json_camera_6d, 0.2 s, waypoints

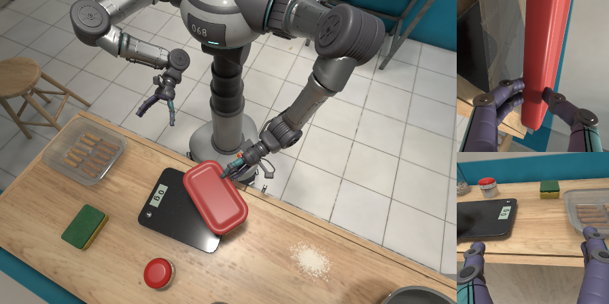R -199 -94 677, -31 94 -14, -94 -29 15, 83, tips 0 -50 96, 8 49 97, -8 49 97. L -5 57 585, -79 61 10, -31 -25 -92, 11, tips 0 12 95, 8 -10 97, -8 -10 97. Camera 657, 0 -45 -89
{"right": {"position": [-0.199, -0.094, 0.677], "rotation": [-0.104, -0.182, -0.978, -0.944, -0.291, 0.154], "gripper": 0.083, "thumb": [0.000, -0.050, 0.096], "index": [0.008, 0.049, 0.097], "middle": [-0.008, 0.049, 0.097]}, "left": {"position": [-0.005, 0.057, 0.585], "rotation": [0.533, 0.754, -0.384, -0.309, -0.249, -0.918], "gripper": 0.011, "thumb": [0.000, 0.012, 0.095], "index": [0.008, -0.010, 0.097], "middle": [-0.008, -0.010, 0.097]}}

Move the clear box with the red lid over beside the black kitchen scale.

{"right": {"position": [-0.199, -0.094, 0.677], "rotation": [-0.104, -0.182, -0.978, -0.944, -0.291, 0.154], "gripper": 0.083, "thumb": [0.000, -0.050, 0.096], "index": [0.008, 0.049, 0.097], "middle": [-0.008, 0.049, 0.097]}, "left": {"position": [-0.039, 0.047, 0.590], "rotation": [0.382, 0.824, -0.418, -0.336, -0.297, -0.894], "gripper": 0.000, "thumb": [0.000, -0.021, 0.066], "index": [0.008, 0.020, 0.075], "middle": [-0.008, 0.021, 0.074]}}
